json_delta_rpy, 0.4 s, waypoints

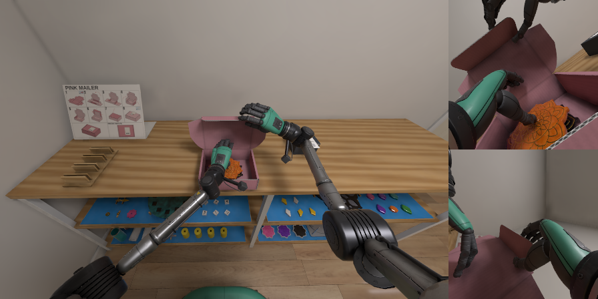R 623 -79 249, 57 80 -17, -42 47 78, 50, tips 15 13 124, 22 77 125, 4 80 125, -13 81 121, -28 83 109. L 604 -20 80, 72 -17 -67, -65 17 -74, 85, tips 15 2 124, 21 -99 126, 4 -98 126, -13 -102 121, -28 -99 105. Base. Head 0 37. Camera 121 0 547, 75 0 -67, 0 -100 0

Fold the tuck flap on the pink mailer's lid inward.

{"right": {"position": {"x": 8.2, "y": 0.0, "z": 12.1}, "rotation": {"roll": -0.1, "pitch": 9.3, "yaw": 0.1}, "grip": 0.53, "thumb": {"thumb_x": 0.0, "thumb_y": -0.1, "thumb_z": 0.0}, "index": {"index_x": -1.1, "index_y": 1.7, "index_z": 0.0}, "middle": {"middle_x": 0.0, "middle_y": 0.1, "middle_z": 0.0}, "little": {"little_x": 0.0, "little_y": 0.1, "little_z": 0.0}}, "left": {"position": {"x": 1.6, "y": 1.3, "z": -7.4}, "rotation": {"roll": 0.2, "pitch": 0.0, "yaw": 0.0}, "grip": 1.00, "thumb": {"thumb_x": 4.3, "thumb_y": 15.2, "thumb_z": -4.2}, "index": {"index_x": -0.1, "index_y": 0.7, "index_z": -0.1}, "middle": {"middle_x": 0.0, "middle_y": -0.1, "middle_z": 0.0}, "ring": {"ring_x": 0.0, "ring_y": -3.9, "ring_z": -1.2}, "little": {"little_x": 0.0, "little_y": -0.4, "little_z": -0.4}}, "head": {"pan": 0.1, "tilt": 0.0}}
